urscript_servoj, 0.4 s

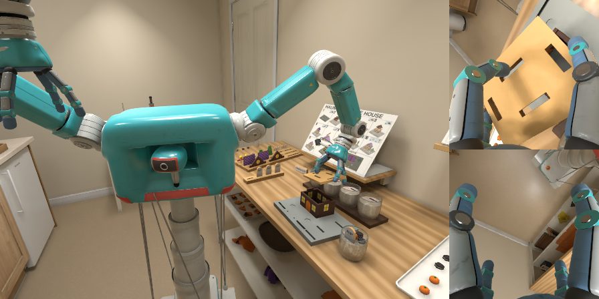R joints 131 62 -82 88 -48 110 151, 372 -195 532, 0 0 -100, 0 100 0, 126, tips 0 -73 123, 72 0 123, 0 72 123, -72 0 123. L joints -23 136 -79 106 25 69 68, 57 566 179, 18 -57 -80, -98 -4 -19, 126, tips 0 69 125, 31 0 123, 0 -72 122, -98 0 107. Torso joints 468. Base. Camera 840 103 598, -94 9 -33, 11 99 -5
servoj([2.2850, 1.0781, -1.4251, 1.5324, -0.8343, 1.9263, 2.6325]) # right
rq_move(0) # right
set_thumb([0.000, -0.073, 0.123]) # right
set_index([0.072, 0.000, 0.123]) # right
set_middle([0.000, 0.072, 0.123]) # right
set_ring([-0.072, 0.000, 0.123]) # right
servoj([-0.3959, 2.3813, -1.3715, 1.8540, 0.4373, 1.2014, 1.1920]) # left
rq_move(0) # left
set_thumb([0.000, 0.069, 0.125]) # left
set_index([0.031, 0.000, 0.123]) # left
set_middle([0.000, -0.072, 0.122]) # left
set_ring([-0.098, 0.000, 0.107]) # left
set_torso([0.468])
set_base([0.000, 0.000, 0.0000])

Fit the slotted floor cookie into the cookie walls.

servoj([2.2852, 1.0769, -1.4250, 1.5330, -0.8339, 1.9255, 2.6340]) # right
servoj([-0.4936, 2.2183, -1.2009, 1.7931, 0.3447, 1.1034, 1.4693]) # left
rq_move(15) # left
set_thumb([0.000, 0.066, 0.126]) # left
set_middle([0.000, -0.067, 0.123]) # left
set_ring([-0.098, 0.000, 0.106]) # left
set_base([0.000, 0.000, 0.0005])
